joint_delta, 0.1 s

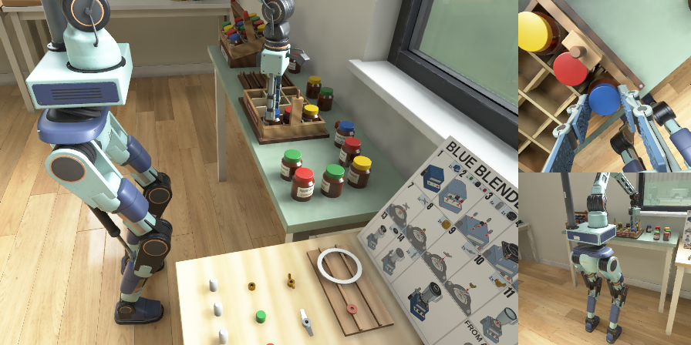R joints -19 43 -37 106 37 43 -12, 511 -80 887, 1 -1 -100, -44 -90 0, 43. Torso joints 382. Base. Camera 263 -1040 1395, 18 78 -60, 98 -19 4

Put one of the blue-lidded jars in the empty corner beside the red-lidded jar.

R500500500500500500500517 B500500500
